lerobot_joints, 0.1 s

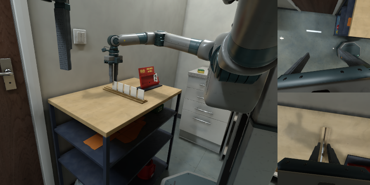R joints 100 22 -104 75 -79 83 -114, 715 -130 85, 0 0 -100, -26 -97 0, 29. L joints -3 115 14 96 117 -97 12, 446 585 305, 0 0 -100, 0 -100 0, 128. Torso joints 645. Base. Camera 173 766 369, 34 -88 -33, -92 -38 7
{"right_j1.pos": 99.7, "right_j2.pos": 22.0, "right_j3.pos": -103.7, "right_j4.pos": 74.7, "right_j5.pos": -78.7, "right_j6.pos": 82.7, "right_j7.pos": -114.1, "right_grip.pos": 23, "left_j1.pos": -2.5, "left_j2.pos": 115.4, "left_j3.pos": 13.9, "left_j4.pos": 96.4, "left_j5.pos": 116.7, "left_j6.pos": -97.1, "left_j7.pos": 11.8, "left_grip.pos": 100, "t1.pos": 644.9, "forward.pos": 0.0, "left.pos": 0.0, "turn_left.pos": 0.0}

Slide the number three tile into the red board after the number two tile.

{"right_j1.pos": 98.3, "right_j2.pos": 22.0, "right_j3.pos": -104.1, "right_j4.pos": 74.7, "right_j5.pos": -79.8, "right_j6.pos": 81.4, "right_j7.pos": -113.9, "right_grip.pos": 23, "left_j1.pos": -2.5, "left_j2.pos": 115.4, "left_j3.pos": 13.9, "left_j4.pos": 96.4, "left_j5.pos": 116.7, "left_j6.pos": -97.1, "left_j7.pos": 11.8, "left_grip.pos": 100, "t1.pos": 645.0, "forward.pos": -0.1, "left.pos": 0.0, "turn_left.pos": 0.0}
